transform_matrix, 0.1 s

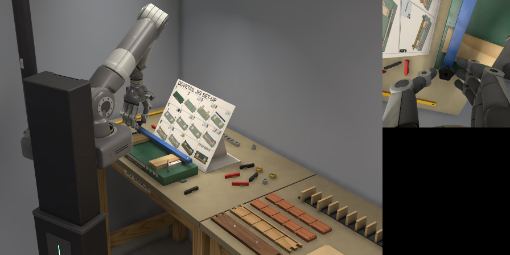R 581 214 101, 0 0 -100, -99 15 0, 46, tips 0 -35 176, 30 33 178, 0 34 178, -30 33 178. Base. Camera -1190 -1150 1053, 78 48 -40, 52 -85 0
matrix: -0.147 -0.989 0.002 0.581 -0.989 0.147 -0.002 0.214 0.002 -0.002 -1.000 0.101; gripper: 0.046; thumb: 0.000 -0.035 0.176; index: 0.030 0.033 0.178; middle: 0.000 0.034 0.178; ring: -0.030 0.033 0.178
base: 0.000 0.000 0.000

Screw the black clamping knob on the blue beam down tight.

matrix: -0.150 -0.989 0.002 0.581 -0.989 0.150 -0.002 0.214 0.002 -0.002 -1.000 0.101; gripper: 0.027; thumb: 0.000 -0.025 0.176; index: 0.030 0.024 0.178; middle: 0.000 0.024 0.178; ring: -0.030 0.028 0.178
